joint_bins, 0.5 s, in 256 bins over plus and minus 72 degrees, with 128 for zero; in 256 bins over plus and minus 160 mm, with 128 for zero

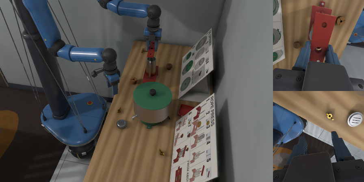R joints 12 5 100 0 -104 -53, 465 -298 153, 0 0 -100, 65 -76 0, 58. L joints -25 45 56 0 -100 -65, 641 -36 261, 0 0 -100, -100 0 0, 36. Torso joints 830. Base. Camera 775 -1198 1083, -14 69 -71, 98 19 0

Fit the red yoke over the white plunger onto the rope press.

128 128 128 128 128 128 156 128 128 118 128 138 128 70 128 128 128 128
